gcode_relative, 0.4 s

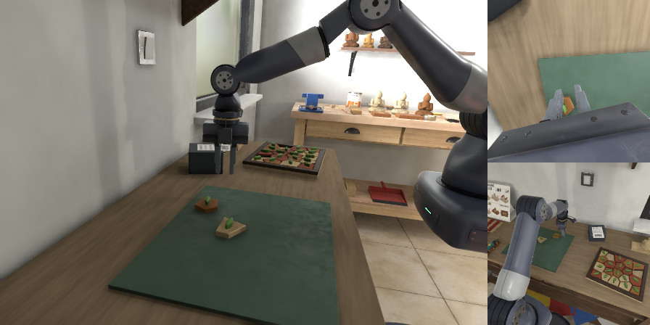R 656 76 86, 0 0 -100, -97 -26 0, 24. Base. Camera 424 788 344, 24 -92 -30, -96 -26 5

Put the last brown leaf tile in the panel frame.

G91 G1 X14.1 Y65.2 Z-15.5 A-0.2 B-0.3 C0.5 S24.1
